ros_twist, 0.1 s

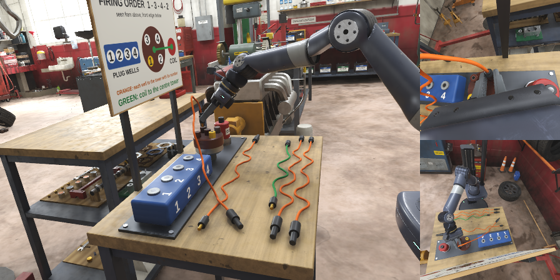R 718 -286 950, 70 7 -71, 8 -100 -2, 17. Camera 488 740 1221, 20 -93 -32, -98 -17 -10

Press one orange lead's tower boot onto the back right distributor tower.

twist: {linear: {x: -0.002, y: 0.001, z: -0.029}, angular: {x: 0.00, y: 0.00, z: 0.00}}
gripper: {position: 0.000}
